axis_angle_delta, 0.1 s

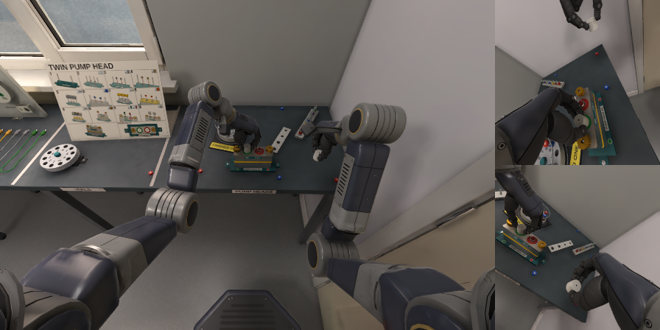R 499 -205 193, 0 0 -100, 100 1 0, 18, tips 14 30 124, 24 62 126, 6 63 125, -10 43 56, -22 41 51. L 603 2 110, -2 1 -100, -29 96 1, 18, tips 16 -30 124, 24 -63 125, 6 -63 125, -10 -41 58, -21 -40 53. Base. Head 0 52. Camera 109 0 636, 61 0 -79, 0 -100 0

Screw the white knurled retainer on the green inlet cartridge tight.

right position: 0.0 0.0 0.0; gripper: 0.3; thumb: 0.3 1.2 -0.3; index: -0.2 -0.8 -0.3; middle: 0.0 -0.5 -0.2; ring: 0.0 0.0 0.0; little: 0.1 -0.1 0.1
left position: 0.0 0.0 0.1; rotation: -0.16 -0.14 -0.98 3.1; gripper: 1.8; thumb: 0.0 0.1 0.0; index: 0.0 -0.1 0.0; middle: 0.0 -0.1 0.0; ring: 0.0 0.0 0.1; little: 0.0 0.0 0.1
